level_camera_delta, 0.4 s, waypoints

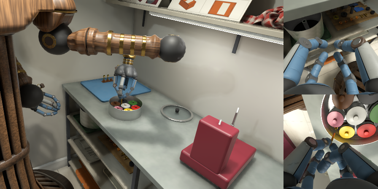R -48 531 1103, -6 94 -33, 98 1 -17, 0, tips 0 -11 179, -26 0 121, 0 8 178, -40 0 179. L -473 732 1217, 84 49 23, 52 -60 -61, 29, tips 0 25 178, 24 0 178, 0 -24 178, -24 0 178. Base. Camera 1495, 5 42 91, 99 -12 0

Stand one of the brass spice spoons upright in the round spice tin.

R505506480499502500500t500510494i500500500m501488493r501500501 L500501501500500500501i500500500m500500500r500500500 B500500500
